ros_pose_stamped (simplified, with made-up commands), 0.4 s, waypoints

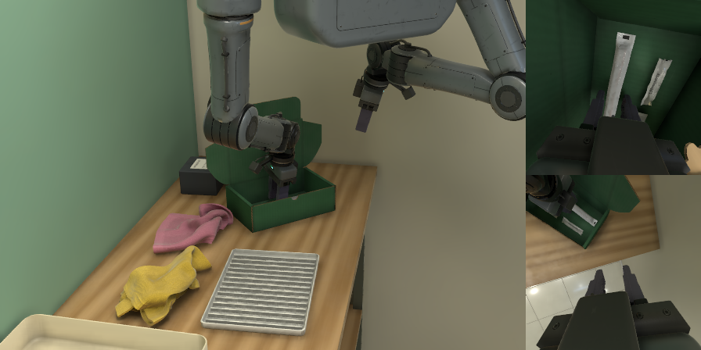R 294 -227 241, 36 1 -93, 68 -68 26, 34. L 400 -22 28, 22 0 -98, -98 0 -22, 33. Base. Camera -1026 727 778, 83 -41 -39, -46 -89 -3
right_pose: {position: {x: 0.2935, y: -0.2268, z: 0.2412}, orientation: {x: 0.901, y: 0.392, z: 0.170, w: 0.068}}
right_gripper: {position: 0.0345}
left_pose: {position: {x: 0.4002, y: -0.0220, z: 0.0284}, orientation: {x: -0.705, y: 0.701, z: -0.077, w: 0.078}}
left_gripper: {position: 0.0330}
base: {forward: 0.0000, left: 0.0000, turn_left: 0.000}

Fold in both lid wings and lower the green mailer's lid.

right_pose: {position: {x: 0.3731, y: -0.2112, z: 0.2345}, orientation: {x: 0.825, y: 0.555, z: 0.101, w: 0.027}}
left_pose: {position: {x: 0.3853, y: -0.0045, z: 0.1138}, orientation: {x: -0.704, y: 0.701, z: -0.074, w: 0.084}}
base: {forward: 0.0000, left: 0.0001, turn_left: 0.000}
